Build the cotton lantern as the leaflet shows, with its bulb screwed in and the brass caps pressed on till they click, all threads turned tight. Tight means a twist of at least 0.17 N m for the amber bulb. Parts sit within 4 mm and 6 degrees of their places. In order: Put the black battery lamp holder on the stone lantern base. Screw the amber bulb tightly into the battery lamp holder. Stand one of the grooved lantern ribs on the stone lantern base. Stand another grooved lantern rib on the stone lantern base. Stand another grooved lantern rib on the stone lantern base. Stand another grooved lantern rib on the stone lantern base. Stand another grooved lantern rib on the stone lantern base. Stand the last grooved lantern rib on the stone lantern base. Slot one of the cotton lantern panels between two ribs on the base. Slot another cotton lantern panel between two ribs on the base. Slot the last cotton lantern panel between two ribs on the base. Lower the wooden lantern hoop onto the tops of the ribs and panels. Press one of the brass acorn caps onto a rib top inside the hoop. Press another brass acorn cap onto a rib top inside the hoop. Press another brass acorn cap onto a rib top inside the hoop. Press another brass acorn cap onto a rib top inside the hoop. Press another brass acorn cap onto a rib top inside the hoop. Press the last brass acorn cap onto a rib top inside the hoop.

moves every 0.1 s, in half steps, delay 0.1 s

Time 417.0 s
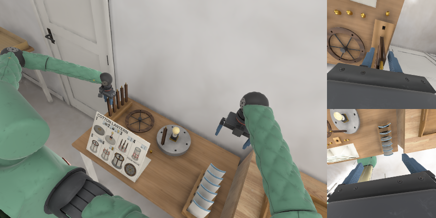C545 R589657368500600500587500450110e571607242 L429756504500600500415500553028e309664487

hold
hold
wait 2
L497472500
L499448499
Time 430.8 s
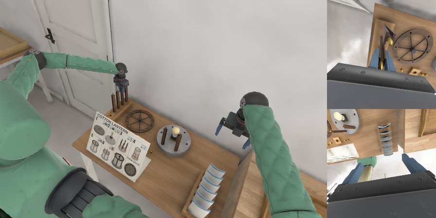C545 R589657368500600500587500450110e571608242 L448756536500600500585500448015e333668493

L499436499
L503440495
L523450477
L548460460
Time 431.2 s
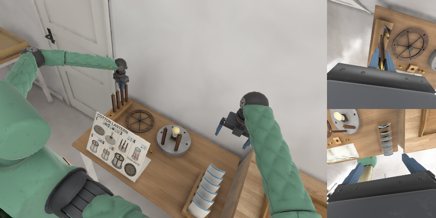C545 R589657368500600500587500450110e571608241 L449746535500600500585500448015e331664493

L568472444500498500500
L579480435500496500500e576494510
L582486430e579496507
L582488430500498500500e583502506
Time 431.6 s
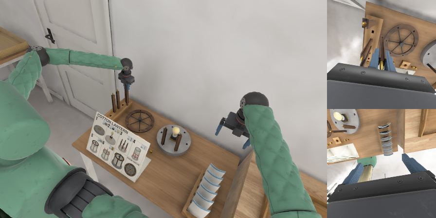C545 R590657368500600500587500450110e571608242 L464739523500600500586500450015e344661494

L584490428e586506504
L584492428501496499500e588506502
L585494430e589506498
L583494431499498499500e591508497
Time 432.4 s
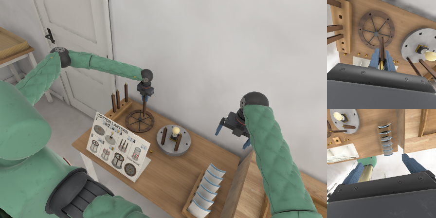C545 R590657368500600500587500450110e571607242 L497738497500600500588500452015e371660494

L583498431
L582502430501498499500
L581506431501496499500
L579510432
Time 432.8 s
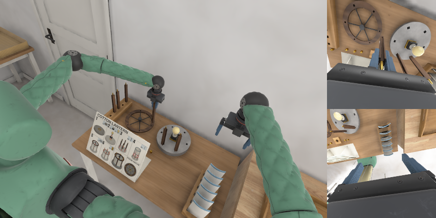C545 R590657368500600500587500450110e571607242 L515738483500600500589500454015e389662490

L566514444
L548520457499498499500e572518473
L526526475e549520480
L508528491
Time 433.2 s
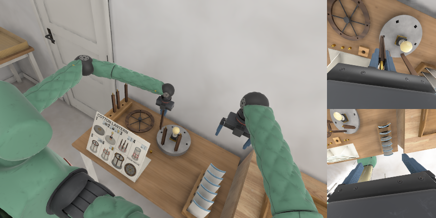C545 R590657368500600500587500450110e570607242 L529742471500600500590500456015e404664485

L499518499
hold
hold
hold
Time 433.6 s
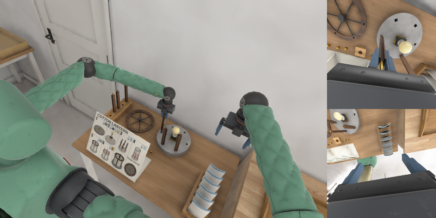C545 R589657368500600500586500450110e571607242 L531746470500600499590500456015e406666484

hold
L496500498
L494506500
L494508500
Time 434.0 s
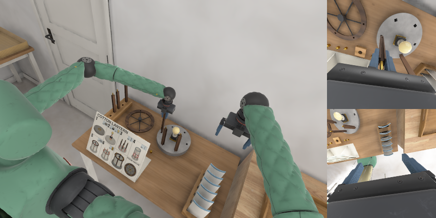C545 R590657368500600500586500450110e571607242 L531747470500600500590500456015e406667484

L496508501
L497506500
L497508500
L499508499
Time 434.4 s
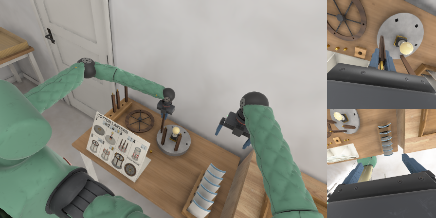C545 R589657368500600500587500450110e571607242 L531749470500600500590500456015e406668484

L499508499
L496506498
L496508498
L497508500
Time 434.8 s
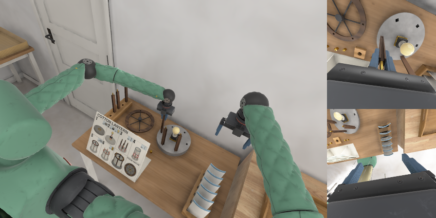C545 R589657368500600500587500450110e571607242 L531751470500600500590500456015e407669484

L497508500
L497508500
L496508498
L496508498
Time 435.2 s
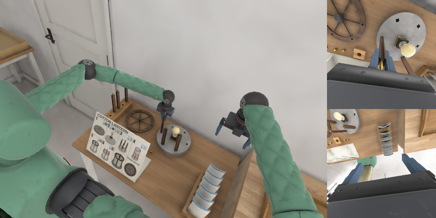C545 R589657368500600500587500450110e571607242 L531754470500600499590500456015e407671484

L497506500
hold
hold
hold
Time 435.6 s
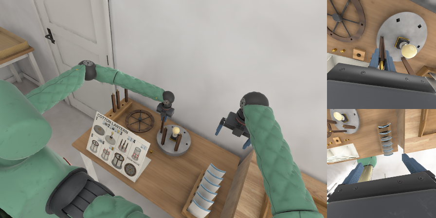C545 R589657368500600500587500450110e571607242 L531755470500600499590500456015e407671484

L497498497501500501521
hold
hold
hold
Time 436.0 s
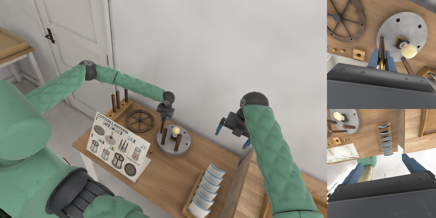C545 R589657368500600500587500450110e571607242 L531755470499600500590500456030e407671484

L497496500
L497496500
L497478500
L497446500
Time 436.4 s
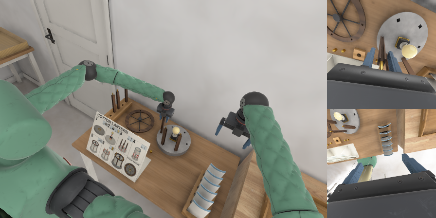C545 R589657368500600500587500450110e571607242 L531755470499600500590501456036e407671484

L491412502500500497504
L481396506
L458404516500502500500
L430428530
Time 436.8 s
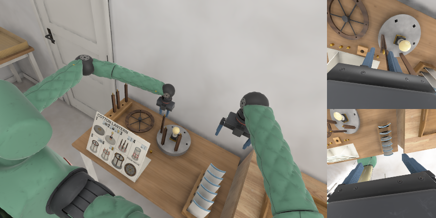C545 R589657368500600500587500450110e571607242 L529738471500600500590500456040e404663486

L406458541500504500500
L397478549
L392490550
L392494548499502501500e411498518
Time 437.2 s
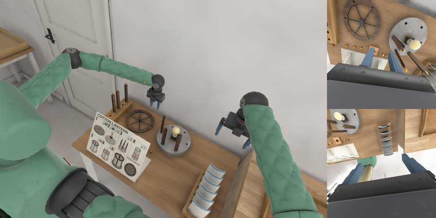C545 R589657368500600500587500450110e571607242 L510730480501600500589500454040e387658491

L394494546499504501500e413494513
L394492546
L391492549500502500500
L391492549500504500500
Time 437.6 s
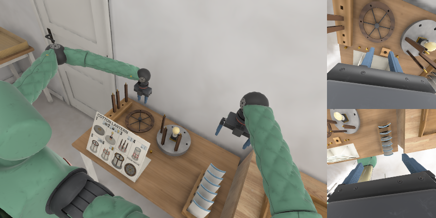C545 R589657368500600500587500450110e571608242 L485729491500600500588500452040e359656495

L394494549
L394494549
L392494548500502503500e415496492
L391492549501504501500
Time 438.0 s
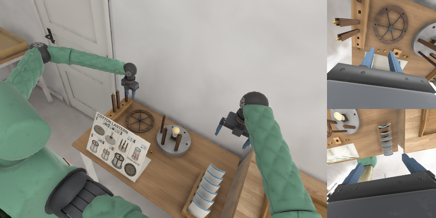C545 R589657368500600500587500450110e571608242 L466729500500600500587500451040e343656494

L394492546500504500500
L394494549
L403506544500502500500e429504483
L417522536
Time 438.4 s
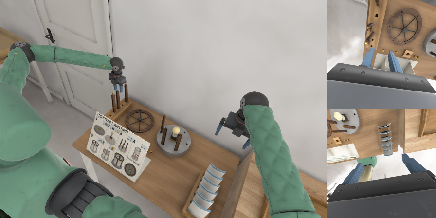C545 R589657368500600500587500450110e570608242 L445728510500600500586500449040e322656491

L443534524500502500500
L471542512
L491532502
L499516499
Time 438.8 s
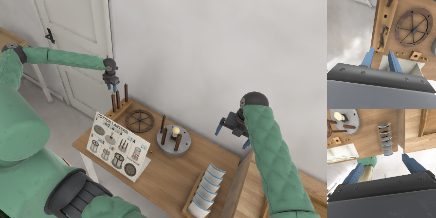C545 R589657368500600500586500450110e571608242 L435736514500600500585500448040e312658488

hold
hold
hold
hold
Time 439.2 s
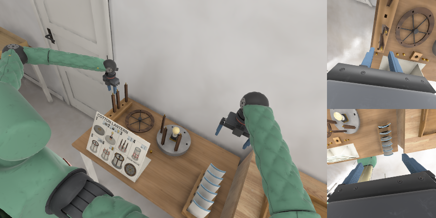C545 R589657368500600500587500450110e571608242 L435737514500600500585500448040e312659488

L499526501
L499556501
L497576500
L497572500500502500500
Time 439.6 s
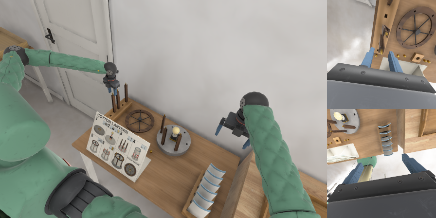C545 R589657368500600500587500450110e571608242 L435744514500600500585500448040e313662488

L497558500
L496540498500500500500
L496520498e518506505
L496506498e518500505
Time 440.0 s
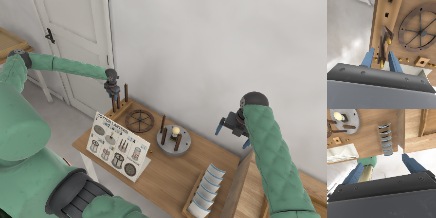C545 R589657368500600500587500450110e570609242 L435756514500600500585500447040e315667489

Le514504504
L499498499500500500460
hold
hold
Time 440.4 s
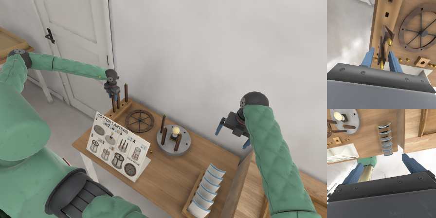C545 R589657368500600500587500450110e571608242 L435756514500600500585500447040e316667489

L497496500
hold
hold
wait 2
L496474498
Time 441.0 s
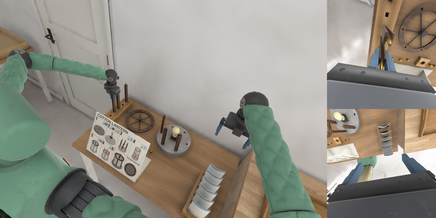C545 R589657368500600500587500450110e571608242 L435756514500600500585500447015e315667489

L497450500
L499436499
L505436493
L530444479e533478510
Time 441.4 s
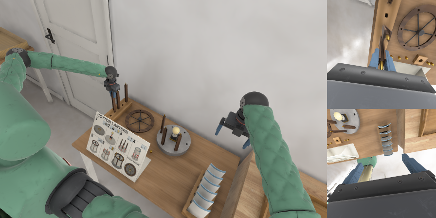C545 R589657368500600500587500450110e571608242 L435748514500600500585500447015e314664488

L557450462500498500500e560480516
L581456449e577484520
L588462443e584490519
L591466440e594488518
